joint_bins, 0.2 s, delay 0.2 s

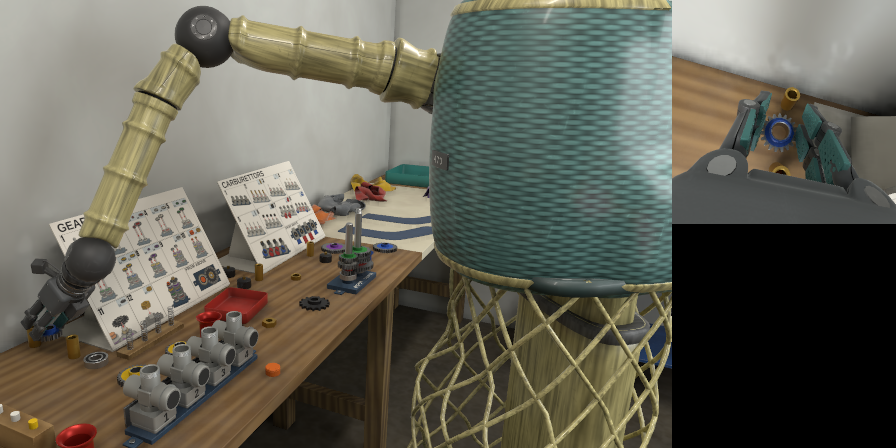R joints 104 9 16 81 65 42 -43, 932 -295 74, 51 -46 -73, -67 -74 0, 43. Torso joints 831. Base. Camera 637 871 601, -26 -92 -28, -96 27 2

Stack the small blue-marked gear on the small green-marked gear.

139 127 132 151 111 132 138 77 129 128 128 128
